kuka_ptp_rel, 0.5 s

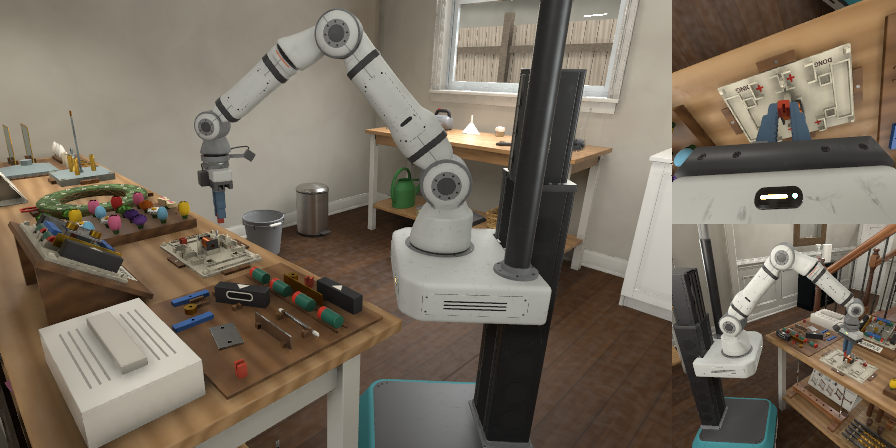R joints 6 33 96 0 51 -39, 618 -58 97, 0 1 -100, -54 84 1, 15. Torso joints 406. Base. Camera 257 1040 459, 5 -94 -33, -100 -6 0

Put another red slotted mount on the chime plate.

PTP_REL {A1 3.17, A2 9.48, A3 -10.15, A4 -0.07, A5 0.60, A6 -14.16}
GRIP(0.0)
